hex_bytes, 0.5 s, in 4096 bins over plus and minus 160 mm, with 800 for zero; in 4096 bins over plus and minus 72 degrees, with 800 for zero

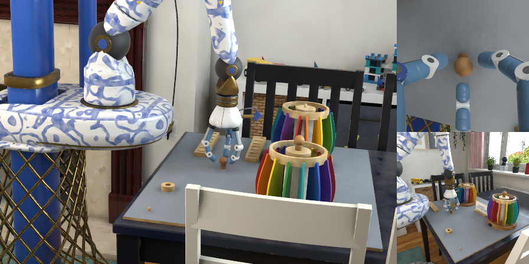R 95 596 1712, 0 100 0, -29 0 -96, 40, tips 0 -28 146, 24 14 147, -24 14 146. Base. Camera 640, 1 29 96, 100 -4 0

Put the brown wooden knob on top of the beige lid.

7FD80384F800800800BDD80081A8007DE7EC8018157F1800800800800
